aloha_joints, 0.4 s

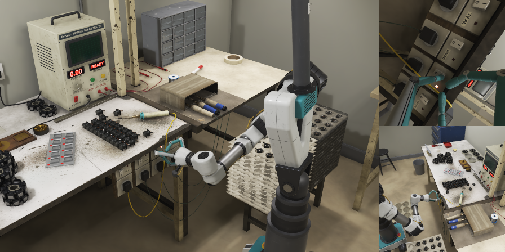R joints 41 22 -88 98 -41 -88 101, 630 -17 705, 95 -16 -26, 26 -4 97, 9, tips 0 1 199, 14 8 146, -14 8 146. Torso joints 236. Base. Camera -368 1255 1785, 47 -72 -51, -84 -55 0
[0.716, 0.383, -1.544, 1.711, -0.724, -1.535, 1.756, 0.05, 0.000, 0.001, 0.199, 0.014, 0.008, 0.146, -0.014, 0.008, 0.146, 0.236, 0.000, 0.000, 0.000]

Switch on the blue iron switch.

[0.700, 0.383, -1.548, 1.728, -0.740, -1.552, 1.750, 0.05, 0.000, -0.001, 0.200, 0.014, 0.008, 0.146, -0.014, 0.008, 0.146, 0.236, 0.000, 0.000, 0.000]
